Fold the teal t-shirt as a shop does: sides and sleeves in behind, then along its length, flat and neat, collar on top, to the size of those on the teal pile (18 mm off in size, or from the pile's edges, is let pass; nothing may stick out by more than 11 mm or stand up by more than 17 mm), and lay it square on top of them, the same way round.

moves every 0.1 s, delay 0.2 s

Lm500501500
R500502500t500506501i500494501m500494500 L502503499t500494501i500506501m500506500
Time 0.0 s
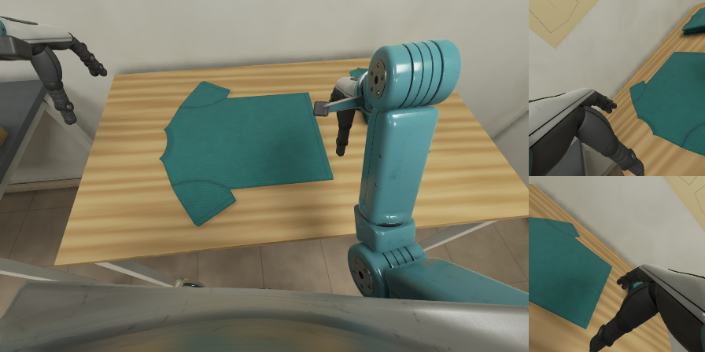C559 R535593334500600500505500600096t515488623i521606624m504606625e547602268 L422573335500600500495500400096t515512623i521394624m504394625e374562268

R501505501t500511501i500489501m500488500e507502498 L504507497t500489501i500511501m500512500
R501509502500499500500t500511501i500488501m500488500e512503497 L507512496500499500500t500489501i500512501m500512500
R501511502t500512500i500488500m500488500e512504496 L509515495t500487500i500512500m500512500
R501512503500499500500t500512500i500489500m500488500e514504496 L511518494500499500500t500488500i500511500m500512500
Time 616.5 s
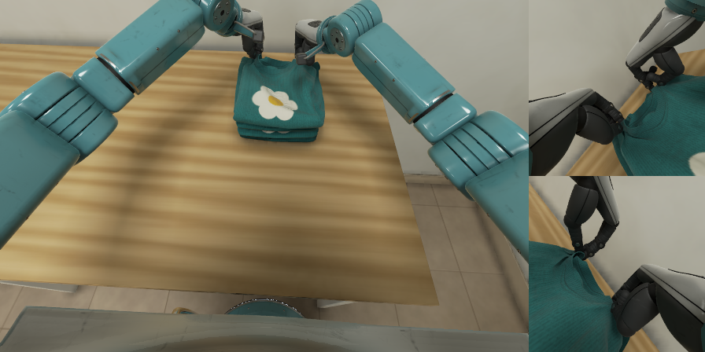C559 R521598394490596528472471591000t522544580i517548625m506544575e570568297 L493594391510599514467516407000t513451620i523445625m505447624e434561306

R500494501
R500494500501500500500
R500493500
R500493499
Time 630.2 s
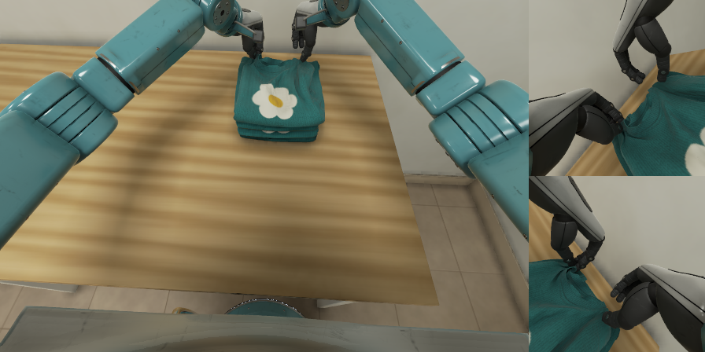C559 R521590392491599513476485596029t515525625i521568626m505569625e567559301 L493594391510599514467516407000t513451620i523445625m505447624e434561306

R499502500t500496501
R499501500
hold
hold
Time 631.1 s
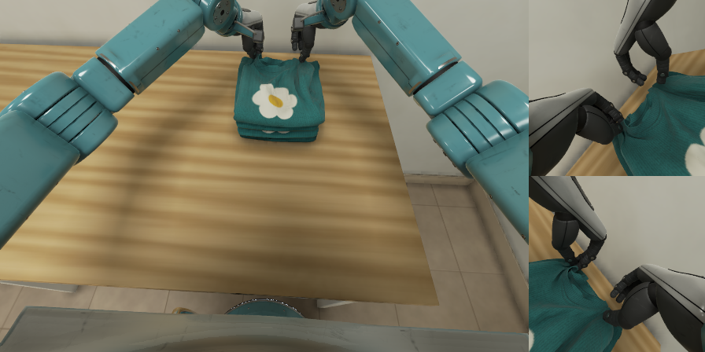C559 R521590391492599512477486596026t515527624i521567625m505568625e566559301 L493593391510599514467516407000t513451620i523445625m505447624e434560306

Re506513507 Le495513507
R500499499e505512507 L499499500e495512507
R500500500e503511506 L500500500e496510506
R500501501e502508505 L500501500e498508505
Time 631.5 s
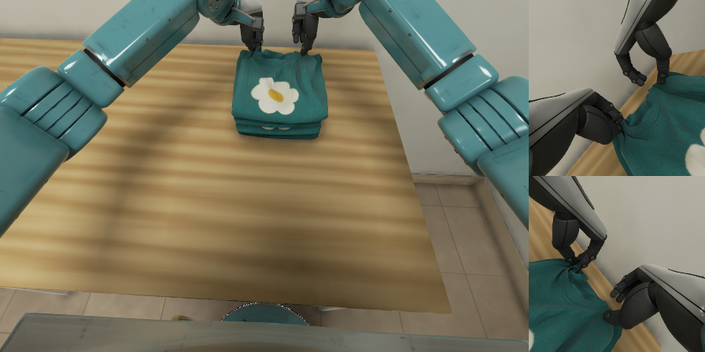C559 R520583388492599512477486596026t515527624i521567625m505568625e569556300 L492586388510599514467516407000t513451620i523445625m505447624e432557306

R500501500e501504503 Le499505503
hold
hold
hold
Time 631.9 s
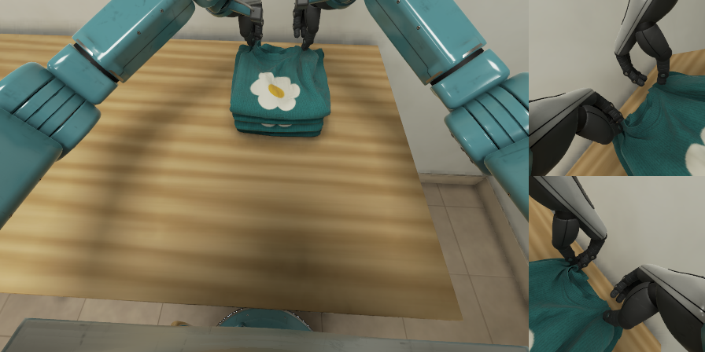C559 R520579386492599512477486596026t515527624i521567625m505568625e570556300 L492582386510599514467516407000t513451620i523445625m505447624e430557306

R500501500
hold
hold
R501500501t500499500
R501501503499501499500
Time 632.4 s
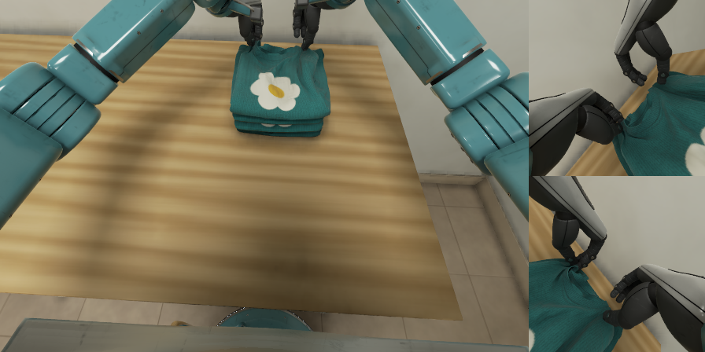C559 R520579386492599512477486596026t515527624i521567625m505568625e570556300 L492582386510599514467516407000t513451620i523445625m505447624e430557306

R501502505
R502503506499502500500 L500500500
R502503506498503500500
R501504505498503499500
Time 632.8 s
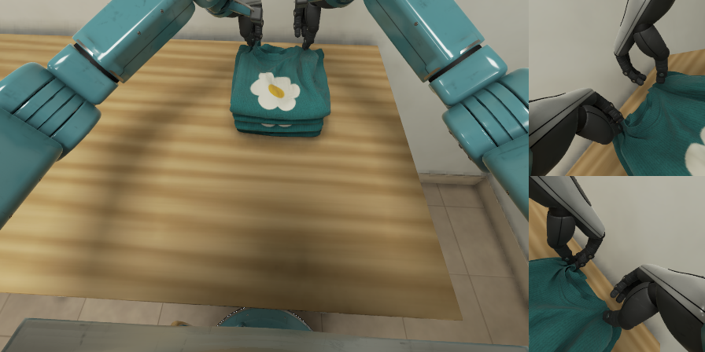C559 R521580387493599511478488597027t515526624i521567625m505568625e569555300 L492582386510599514467516407000t513451620i523445625m505447624e431557306

R501505503498502499500
R500506502498501500500
R500507501497500500500
R500507500
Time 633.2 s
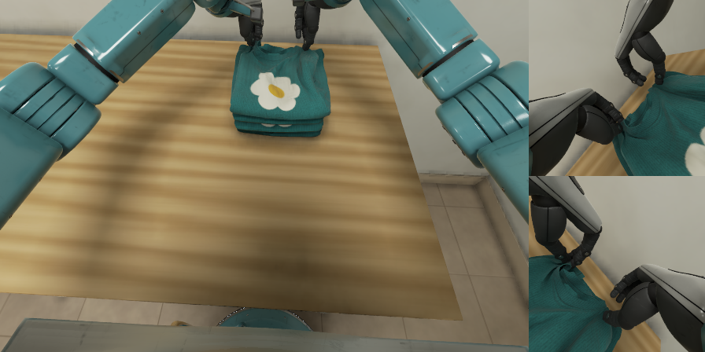C559 R521581389493599508482491598027t515526624i521567625m505568625e566554301 L492582386510599514467516407000t513451620i523445625m505447624e431557306

R500506500498500500500
R500506500t500501500i500499500m500499500
R500504500499500500500t500503500i500498500
R500503499t501509498i500494499m500497499
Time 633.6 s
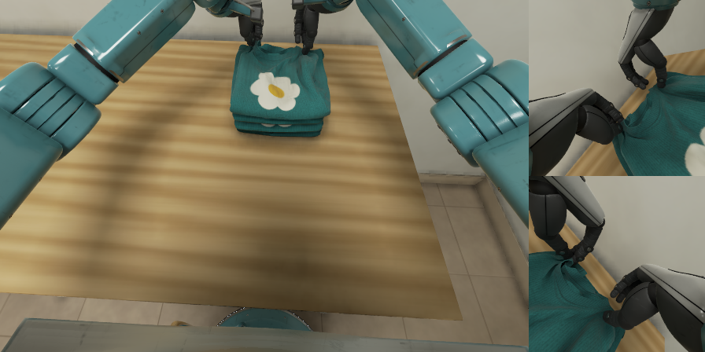C559 R521584389493600505482494598027t515526624i521567625m505568625e564553301 L492582386510599514467516407000t513451620i523445625m505447624e431557306

R499501498t500502500i500498500m500499500
Rt501512497i499492498m500496499
R500501498t500499501i500499501m500498501
R500501497t500504499i500497499m500498499
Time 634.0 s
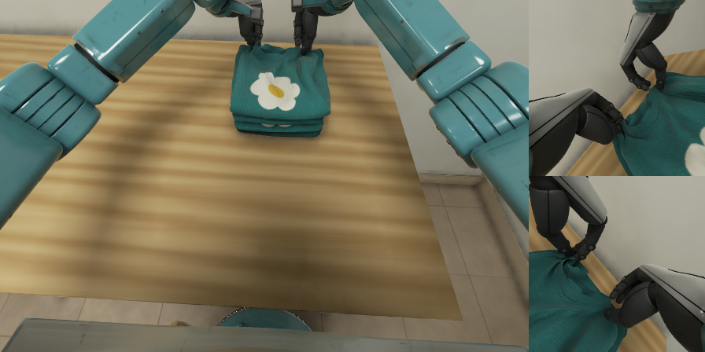C559 R521585389493600504481495598019t515531624i521563625m505566625e564554301 L492582386510599514467516407000t513451620i523445625m505447624e431557306

Rt501516494i500489496m500494498
R499500498501500500500t504532485i499478490m500488495
R499501497t504532483i499478490m500488495
R500501497501500500500t504522488
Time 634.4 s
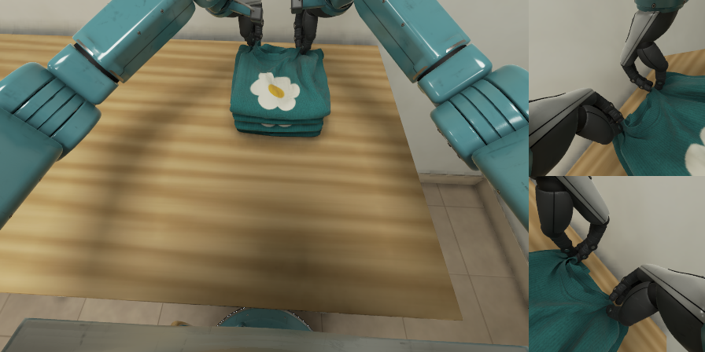C559 R521585388493600504481495598009t516537623i521558624m505563624e565555301 L492582386510599514467516407000t513451620i523445625m505447624e431557306

R500500498501500500500t505519489i498482491m500494498
R499500497501500500500i500480491
R499500496502500500500t506520489m500493498
R500500496503500500500t506521489i498481491
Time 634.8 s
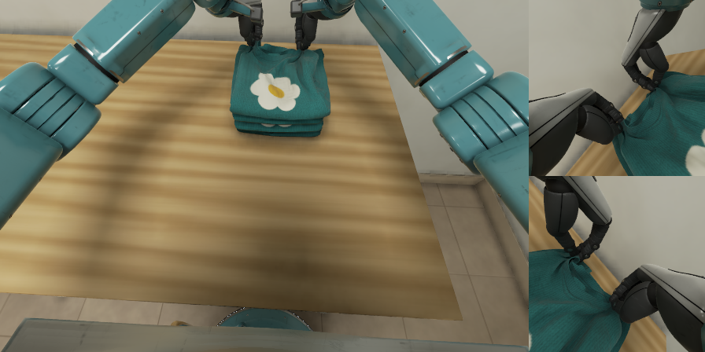C559 R521585387493600506482493598000t514550618i521553623m504554622e566556300 L492582386510599514467516407000t513451620i523445625m505447624e431557306

R500501497m501493498
Rt505519490i498482491
Rt505515493i499484493m501494498
Rt506519490i499481491m500492497
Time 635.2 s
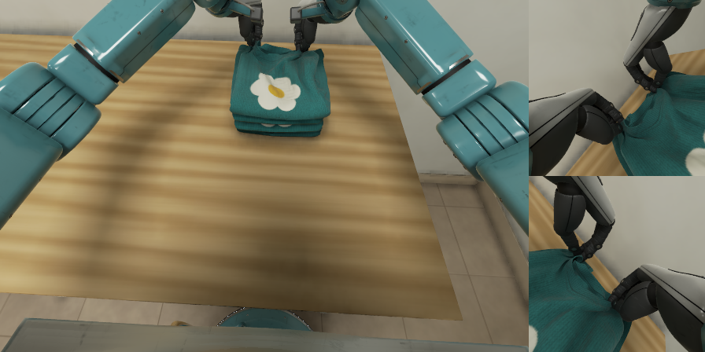C559 R521586385493599509482490598000t513551619i521552623m504554623e568559299 L492582386510599514467516407000t513451620i523445625m505447624e430557306

Rt506523487i499478489m500491496
Rt507524485i500476487m501490495
Rt507525485i499477488
Rm501490495
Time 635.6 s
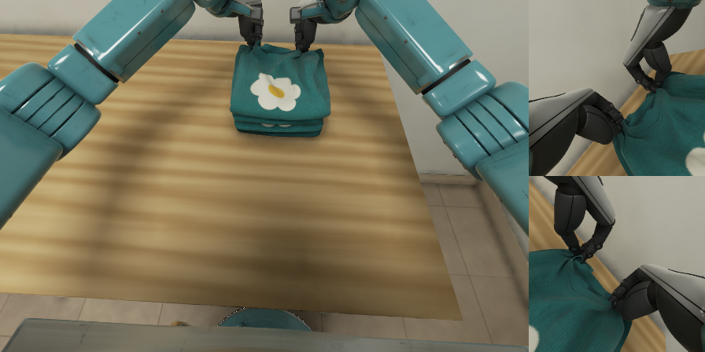C559 R521586385493599509482490598000t513550619i520552624m504553623e568559299 L492582386510599514467516407000t513451620i523445625m505447624e431557306

hold
Rm500489495
hold
Rt507525485i498479488
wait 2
R500498500
R500497500
R500495500
